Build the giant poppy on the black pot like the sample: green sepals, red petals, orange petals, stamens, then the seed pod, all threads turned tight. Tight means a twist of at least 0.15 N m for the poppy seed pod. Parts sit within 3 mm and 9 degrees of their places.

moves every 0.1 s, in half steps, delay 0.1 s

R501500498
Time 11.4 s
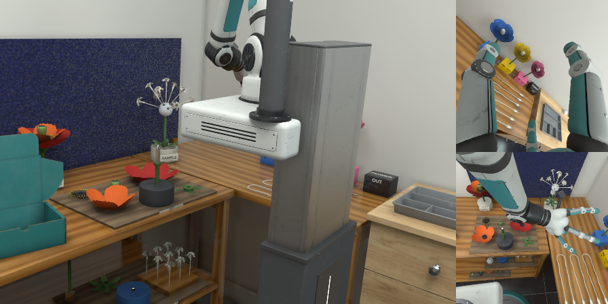C515 R539555697565536567571505429158t500410647i585472647m553573647r447573647l415472647e519446606

R496510505506506512500t500504500i496501500m498497500r502497500l504501500
R489526511515516530500t500507500i493502500m496494500r504494500l507502500
R476544517523528549500t500510500i491503500m494492500r506492500l509503500
R470562519529540564500t500510500i491503500m494492500r506492500l509503500
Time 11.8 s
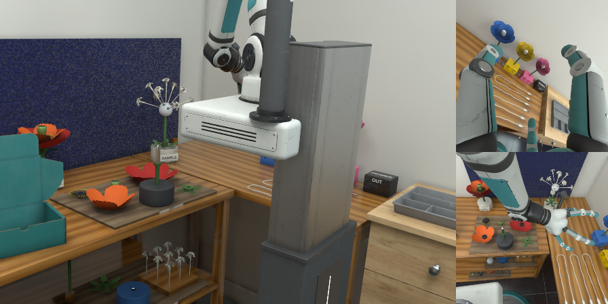C515 R536561699564543564558527423149t500418647i578474647m548567647r452567647l422474647e517448610

R465570518534550570500t500508500i490503500m494492500r506492500l510503500
R462570513535556571500t500506500i490503500m494492500r506492500l510503500
R461568507535560568500t500505500i490504500m494491500r506491500l510504500
R461566505535562566500t500506500i490504500m494491500r506491500l510504500
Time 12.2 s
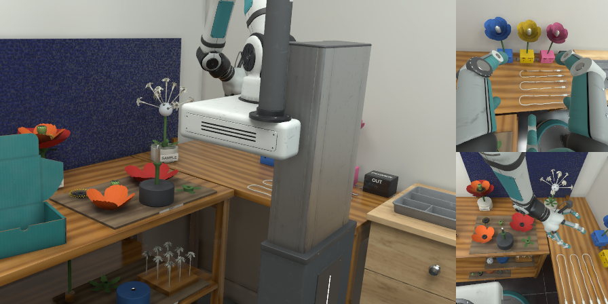C515 R528578702561561551498565424125t500427647i566478647m541556647r459556647l434478647e512454620

R460564502534564563500t500507500i490504500m494491500r506491500l510504500
R459562501533568559500t500507500i489503500m493491500r507491500l510503500
R458560498532572556500t500508500i489503500m493491500r507491500l511503500
R458558495531574555500t500508500i489503500m493491500r507491500l511503500
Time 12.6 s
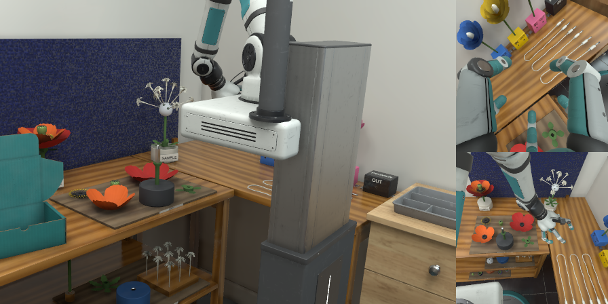C515 R518593702553575538435565461101t500436647i553483647m533545647r467545647l446483647e508460627

R457554494529576551500t500509500i489504500m493491500r507491500l511504500
R457552494528578548500t500508500i489504500m493491500r507491500l511504500
R455550492527580547500t500509500i489504500m493490500r507490500l511504500
R456546491524582544500t500510500i489503500m493490500r507490500l511503500
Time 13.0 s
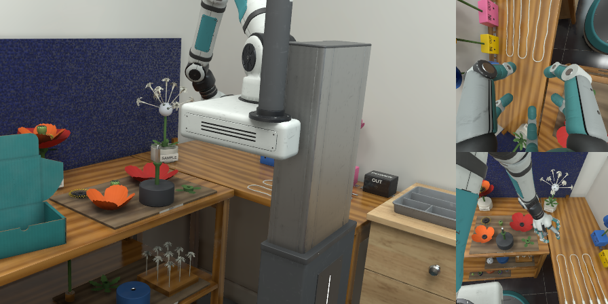C515 R507605701542586527410537522076t500447647i540487647m525535647r475535647l459487647e504466633

R459544491522584540500t500511500i489503500m493490500r507490500l511503500
R459542491520586539500t500511499i494502499m496495499r504495499l506502499
R459540491520588536500t500511499i494502499m497496499r503496499l506502499
R460538489517590534500t500511500
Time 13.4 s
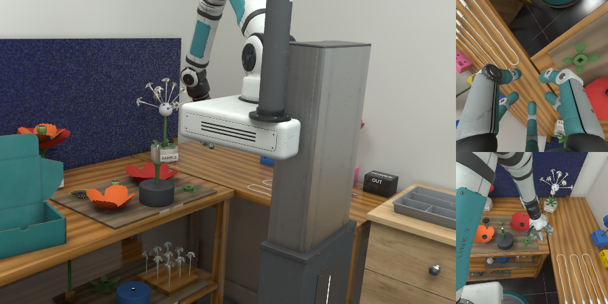C515 R497616699531593518439505579053t500461646i531490647m519526646r481526647l469490647e502471637

R460534489514590531500t500501500i498501500l502501500
R463532489512590530500t500507497i487504495m492488495r508488495l513504495
R464530487512592527500t500502500i500500501m500499500r500499500l501500500
R467528487509594525500t500503501i502499501l498499501
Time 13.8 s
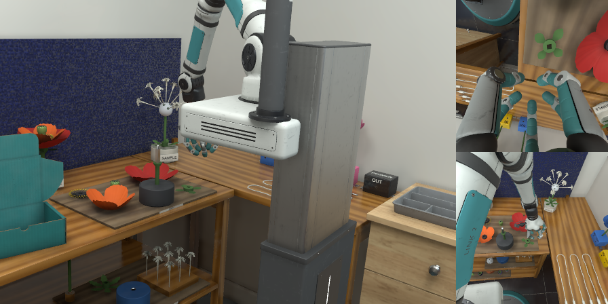C515 R488623696519598510507489599037t500469645i523493644m514519644r486519644l477492644e500476640

R467526487505594522500t500501501
R468524485504594521500t500506498i491503496m494493497r506493497l508503497
R470522486502594520500t500501500i501500500m500501500r500501500l499500500
R473520486501592518500m501502501r499502501
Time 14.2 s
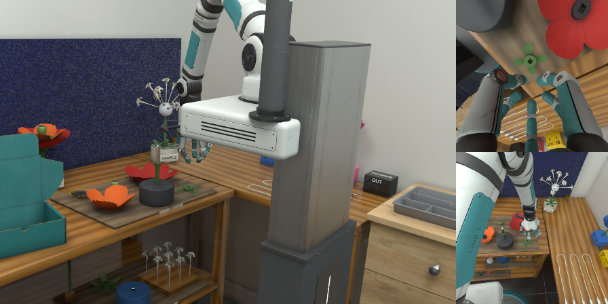C515 R480629693508600503573492568035t500472645i523493645m514520645r486520645l477492645e499480643

R478516485499580514500
R485510490497560510500l497499501
R491504495498534506500
R498500496500514503500
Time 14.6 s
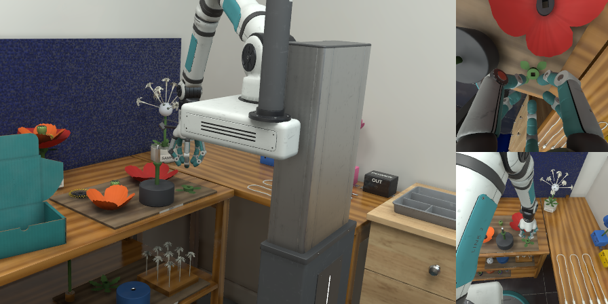C515 R476632691501600500596500528043t500470646i528491646m517524646r483524646l472491646e498482644

hold
R501498498
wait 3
R502496497
hold
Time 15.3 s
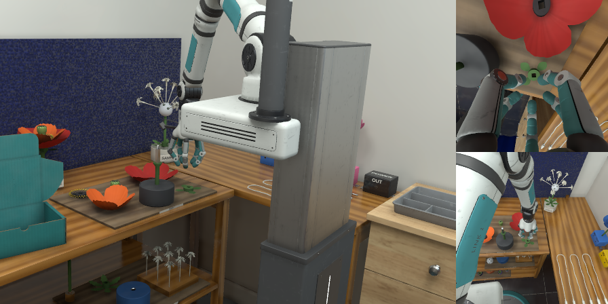C515 R476632691500600500596500526043t500470646i528491646m517524646r483524646l472491646e498482644

hold
R501504498
R506528499500496500500
R510556500500494500500
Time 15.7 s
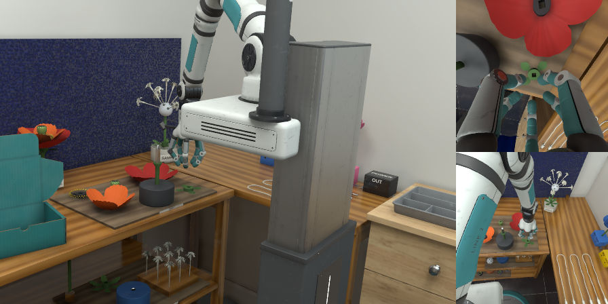C515 R476633691500600500596500527043t500470646i528491646m517524646r483524646l472491646e498484645

R512574501500494500500
R512580501500494500500
R507566501
R504546498502498501500
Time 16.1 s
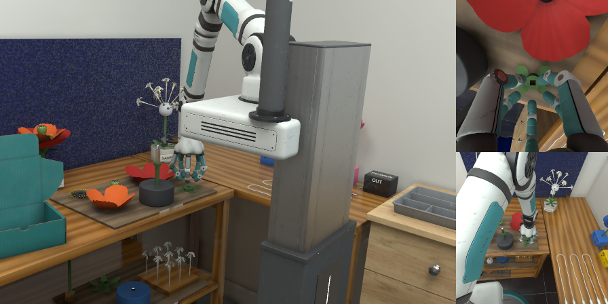C515 R478650691500600499595500531043t500470646i528491646m517524646r483524646l472491646e497497651

R502522497
hold
hold
Rt500500501i499500500m500499500r501499500l501500500
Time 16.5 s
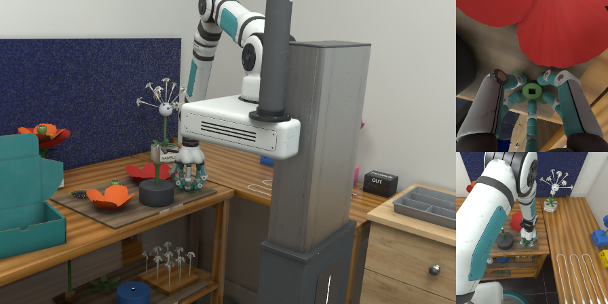C515 R478654691500600500595500532042t500471646i528491646m517523646r483524646l472491646e496499652

Rt500504500i496501500m498496500r503496500l504501500
Rt500507500i493502500m495494500r505493500l507502500
Rt500509500i491503500m498497500r503496500l509503500
Rt500504500i496501500m500501500r503496500l504501500
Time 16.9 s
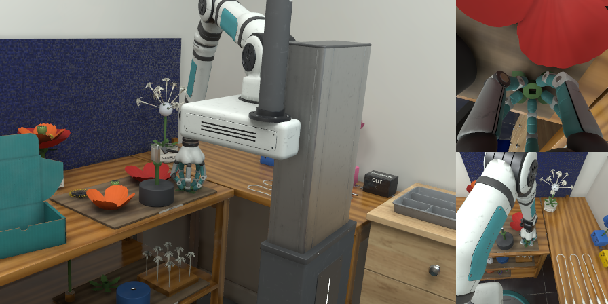C515 R478654692500600500595500532032t500476647i523492647m515520647r486520647l477492647e497499652

Rt500500499i499501499m499498499r502497498l501500499
Rt500503498i494502497m495493497r505493496l505501497
Ri494502497
Rr504495497
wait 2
R501480498
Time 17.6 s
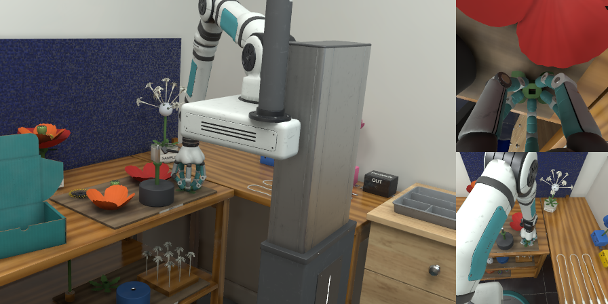C515 R478654691500600500595500532031t500477646i523492646m514520646r486519646l478493646e497499652

R499456494498502499500
R491424485500506500500
R481400472500510500500
R473388461500512500500
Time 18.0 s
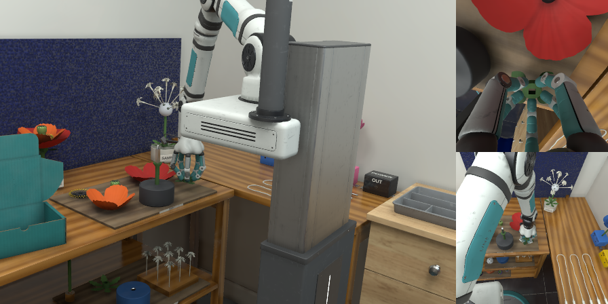C515 R476639689500600500596500527031t500476646i522492646m514519646r486518646l478492646e497486646

R469386452498514499500
R466386450498514499500
R464386449499514502500
R459390445499518502500
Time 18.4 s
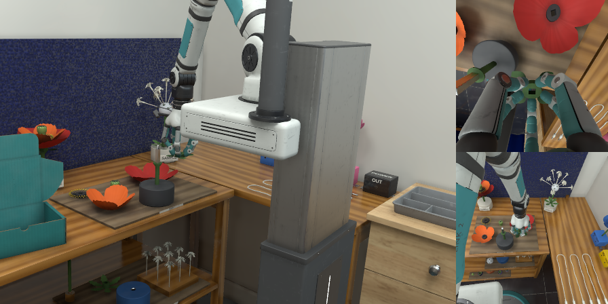C515 R468614678500600500599500517031t500476646i522492646m514519646r486518646l478492646e498466630

R457400441498522499500
R456426437498524499500
R456456437497524500500t500504498m497495498r504496498l505502498
R462484447499516502500
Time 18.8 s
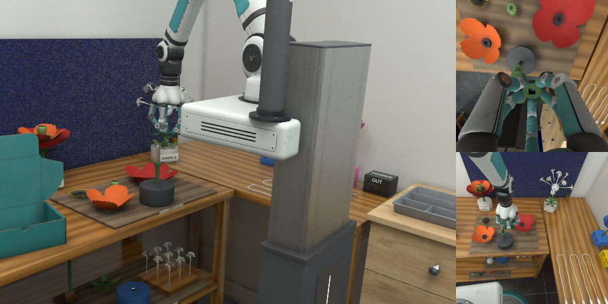C515 R458597664500600500600500499031t500476646i522492646m514519646r486518646l478492646e499455615

R474502465500510500500
R489506481
R499502494
R503498500499500502500
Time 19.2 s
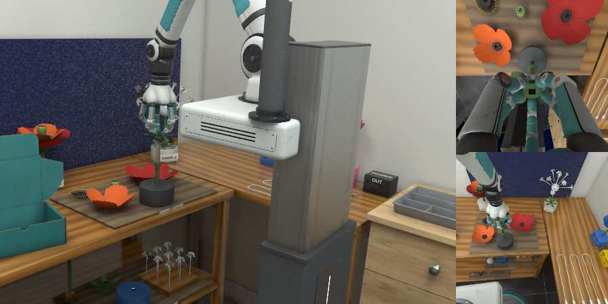C515 R454598659500600500600500495031t500477646i523492646m514520647r487519647l478493646e497455613

hold
hold
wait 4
R503500502
hold
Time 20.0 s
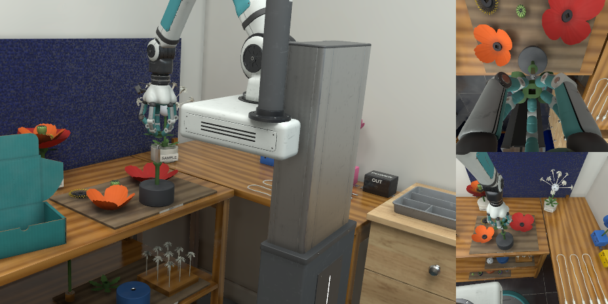C515 R454598659500600500600500495031t500477646i523492646m514520647r487519647l478493646e497455613

R503498500
hold
R500508500500498500500
R499526502501496498500
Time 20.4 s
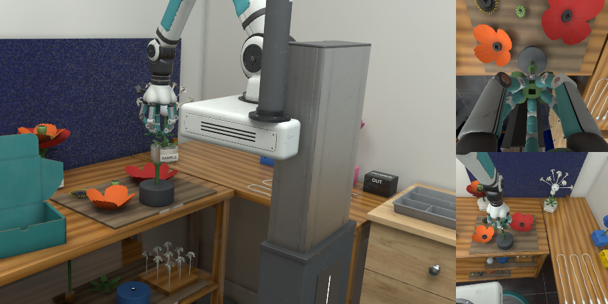C515 R454599659500600500600500495031t500477646i523492646m514520647r487519647l478493646e497456613

R498534503
R498532503501498498500
R500524503
R503520500500498500500
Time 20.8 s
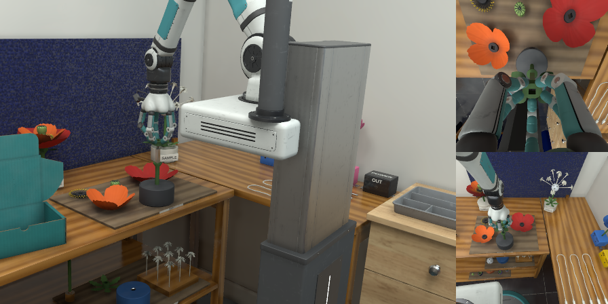C515 R453606660501600500600499497031t500477646i523492646m514520647r487519647l478493646e493460617

R504518498
R503518500
R503514500
hold
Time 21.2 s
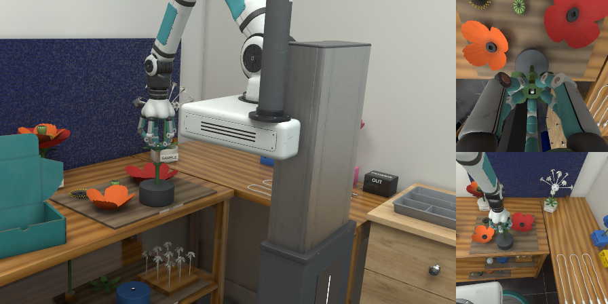C515 R454610660501600500600499498031t500477646i523492646m514520647r487519647l478493646e491462619

Ri495503497m496494497l505500498
hold
hold
R500514500
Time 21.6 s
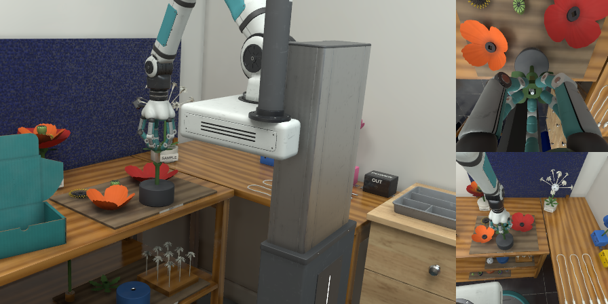C515 R454610660501600500600499498031t500477646i523493646m514519646r487519647l478492646e491462619

R500532500
R502538501
R503536500t500502499i496502498m497496498r503497498l503501498
R503526500t500501500i499501500m499498500r501499500l501500500
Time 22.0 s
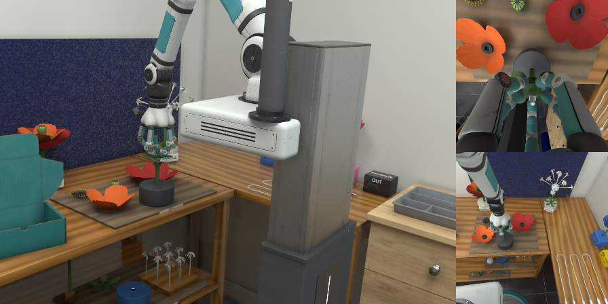C515 R454618660501600500600499498031t500476646i523493646m514520646r486519647l478492646e488467623

R501514498t500499500i501500500m501500500r500501500l499500500
Rm501500500
R503500500t500499500i501500500m501501500r500501500
Rt500499500r499501500l499499500
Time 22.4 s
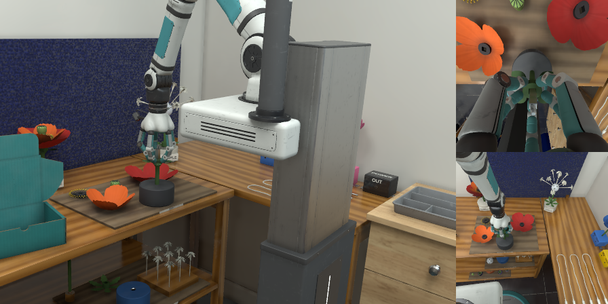C515 R454620660501600500600499498034t500475646i524492646m515521647r486520647l476492646e487468624

Rt500497500i503499500m502503500r498502500l497499500
Rt500495500i505498500m503504499r496505499l495498500
Rt500495500i505498500m503504500r496505500l495499500
Rt500484503i515495503m509513503r490514503l485495503
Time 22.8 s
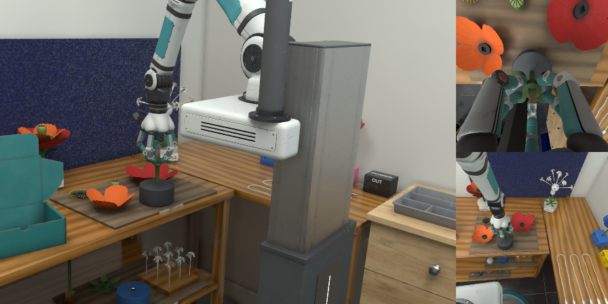C515 R454620660501600500600499498043t500470646i528491646m518524646r483524647l472491646e487468624

Rt500455503i542486503m526535503r474536503l458487503
Rt500431492i561480495m540555492r461553493l439480495
Rt500437483i569478480m540555481r458557479l431478480
Rt500457479i548485478m529540478r471540478l451484478
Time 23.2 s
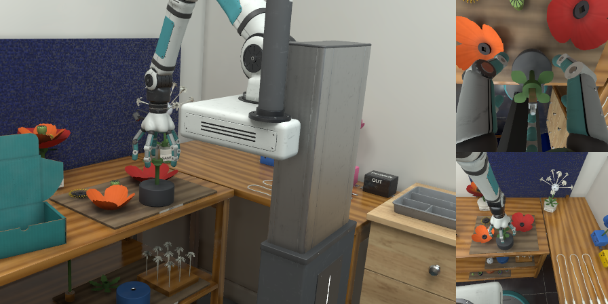C515 R454620660501600500600499498158t500404642i587472645m555575644r445575644l414472645e487468624

Rt500479486
hold
Rt500496495
Rt500499498i501499499m500501499
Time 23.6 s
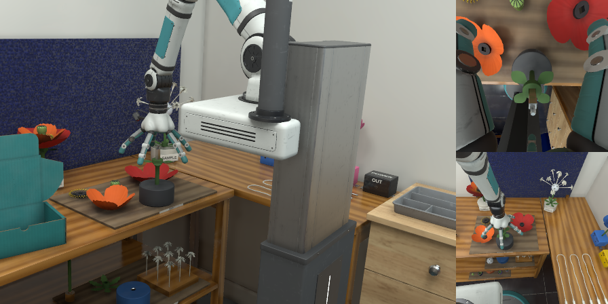C515 R454620660501600500600499498158t500383628i612464629m570595629r431596629l388463629e487468624

R501494498t500501500i498500501m499499501r501499501l502501501
R501472498t500505504i494502504m496495504r504495504l506502504
R503448500t500508507i491503506m494492506r506492506l509503506
R503434500t500510509i490503507m493491507r506491507l510503507
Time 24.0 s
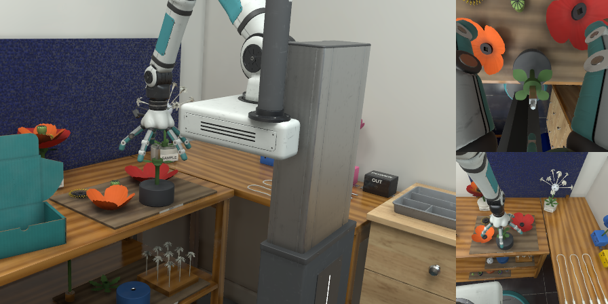C515 R454614660501600500600499498158t500388631i606465633m566591633r434591633l393465632e489464621

R499432507t500511508i489504507m493491507r506491506l511504507
R491454544t500506504i492503506m497495504r505493506l509503506
R479484585t500505504m498497503
R476516608498496499500t500500499i499500501m500499501r501499501l501500501
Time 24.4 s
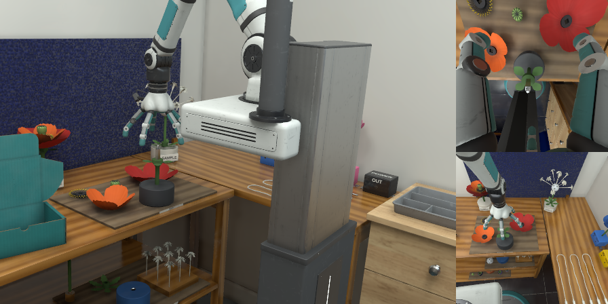C515 R451605670501600500600499498158t500398639i596469640m561583639r440582640l404469640e492463621

R478540612500494500500t500504502i494502503m496494504r504495503l506502503
R487560604502490501500t500501501i499500501m498498502r501499501l501500501
R494574595502480501500t500502501i496501502m497496502r503496502l503501501
R500584587500464503500t500503502i495502503m497495503r503495503l504501503
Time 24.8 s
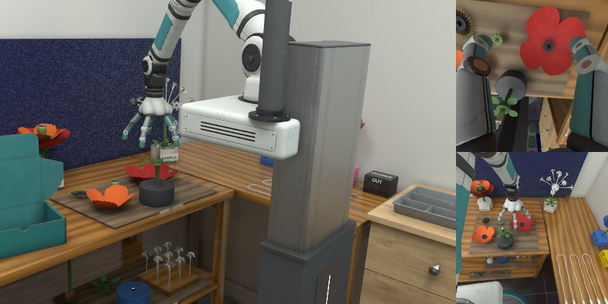C515 R447617693502600500600498507158t500400641i594470642m558580641r442579642l406470641e487480636

R506586579500450503500t500500501i501500499m501501499r499501499l498500499
R509570560502448501500t500499500l497499499
R509548540503454502500
R505524519503472502500i502499499r499502499
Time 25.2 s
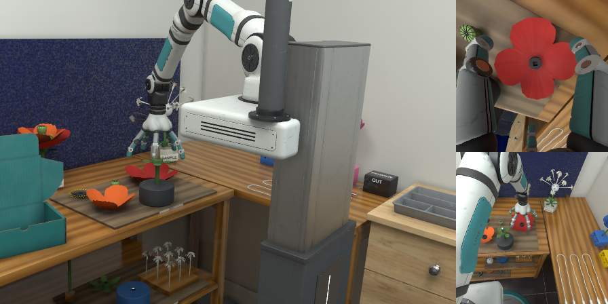C515 R448633707501600499590500543158t500400641i594470641m559580641r442580641l405469641e487498646

R502506504
hold
hold
hold
hold
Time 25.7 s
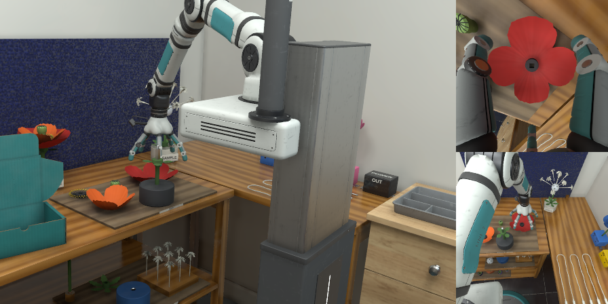C515 R448634708500600500589500546158t500400641i595469641m559581640r441581641l405469641e487499647

R500498497
hold
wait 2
R502520497
R502540497
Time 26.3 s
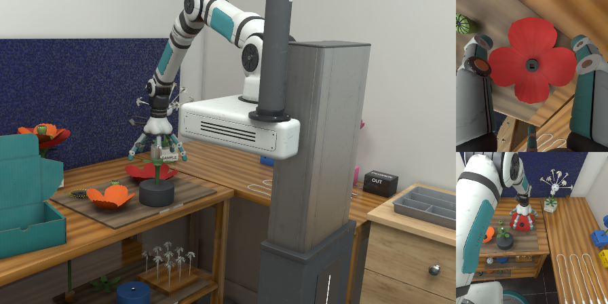C515 R448634708500600500589500546158t500400641i595469641m559581640r441581641l405469641e486500647

R501548498
R500546500
R501544498
R501538498
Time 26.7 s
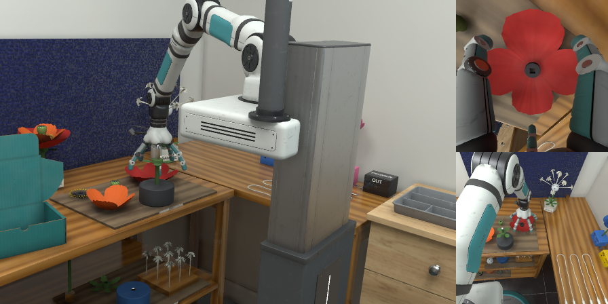C515 R448645708500600500589500546158t500400641i595469641m559581640r441581641l405469641e485509649

R501534498
R501530498
R501518498
hold
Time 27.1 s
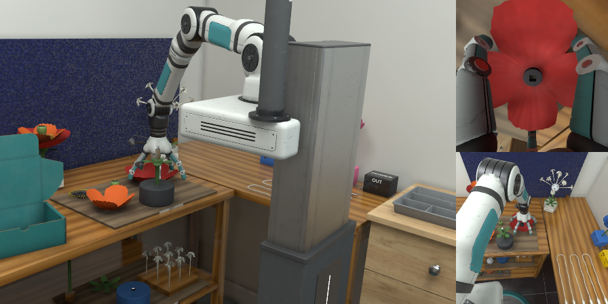C515 R448653708500600500589500546158t500400641i595469641m559581640r441581641l405469641e485514650

hold
Rt500503502i498501501m500500501r501499501l503501502
Rt500507504i495502503m497497503r503496503l507502504
Rt500509505i492503505m495494505r504494505l509503505
Rt500510504i490503505m494492505r506492505l511503504
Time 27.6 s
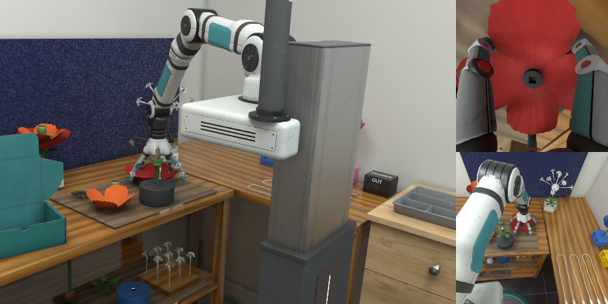C515 R448653708500600500589500546158t500408645i589471644m556577644r444577644l412471645e485514650

Rt500508502i490503503m493491503r507491503l510503502
Rt500499499i500499500m499498501r501499500l500500501
Rt500498499i496501502m497495502r502498501l503501502
Rt500500501i494503503m497495503r502497502l506501503
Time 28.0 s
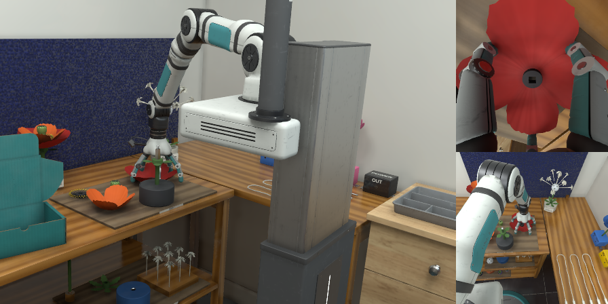C515 R448653708500600500589500546158t500408645i586471645m554574645r447573646l413472646e485514650

Rt500502501i494503503l509502503
Rr503496502l506502502
Rt500501500i495502502
Rm497495502
Rr502498501
R501496498
R501482498l505501502
R502462497499498502500
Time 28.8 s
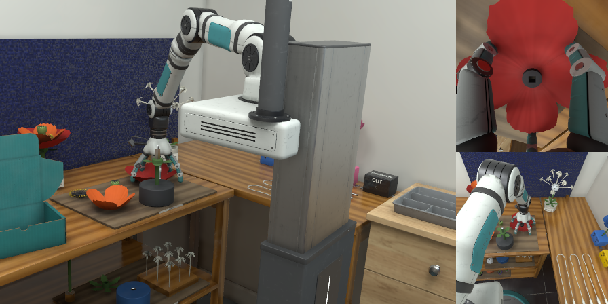C515 R448652708500600500589500546158t500409645i586471646m553572646r449570647l415473646e485513650

R503434492499490502500r501499501
R507412485500478500500t500502501
R508398473500468500500t500508503i489504503m493491503r506492502l511504503
R510392462498460499500
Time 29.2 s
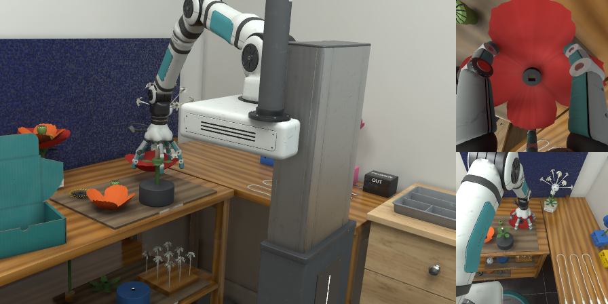C515 R449634704499600500580500559158t500410646i584472646m551570647r450569648l417473647e487496646

R512394449498456499500
R516400438500454500500m496492502r502497501l510502502
R517406430500452500500l510501502
R518412422498450499500
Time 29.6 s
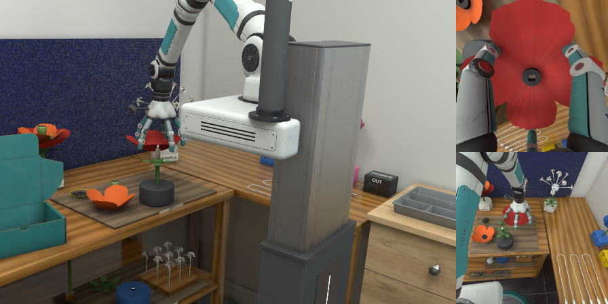C515 R452612691499600501555500584153t500412647i583472647m549569647r452566648l419475647e492474634

R518424415498448499500
R520438414498450499500
R517462417498454499500
R514484424498460499500
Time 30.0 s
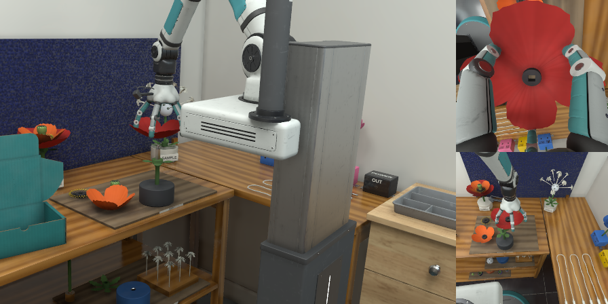C515 R456598673500600500519500598153t500412647i583473647m549569647r453565648l419474647e497459620

R511506445498472499500i490502503m497493503l509500503
R506520467498484499500
R504516485497492500500
hold
